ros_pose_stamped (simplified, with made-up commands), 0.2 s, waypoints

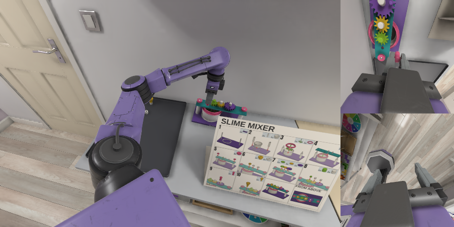R 347 -376 240, 0 0 -100, 0 -100 0, 94. L 542 432 171, -1 0 -100, -76 -64 1, 17. Base. Head 58 46. Camera 93 69 647, 37 59 -72, 85 -53 0
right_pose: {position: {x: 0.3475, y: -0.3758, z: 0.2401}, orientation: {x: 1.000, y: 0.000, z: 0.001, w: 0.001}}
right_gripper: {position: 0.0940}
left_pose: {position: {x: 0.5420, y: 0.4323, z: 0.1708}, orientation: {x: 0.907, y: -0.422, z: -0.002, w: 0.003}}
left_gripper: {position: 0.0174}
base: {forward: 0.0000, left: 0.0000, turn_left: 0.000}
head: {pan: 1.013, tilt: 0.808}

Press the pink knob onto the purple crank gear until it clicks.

right_pose: {position: {x: 0.3475, y: -0.3760, z: 0.2400}, orientation: {x: 1.000, y: 0.000, z: 0.000, w: 0.000}}
left_pose: {position: {x: 0.5977, y: 0.3968, z: 0.1935}, orientation: {x: 0.907, y: -0.422, z: 0.001, w: -0.001}}
left_gripper: {position: 0.0000}
base: {forward: 0.0000, left: 0.0001, turn_left: 0.000}
head: {pan: 1.011, tilt: 0.808}
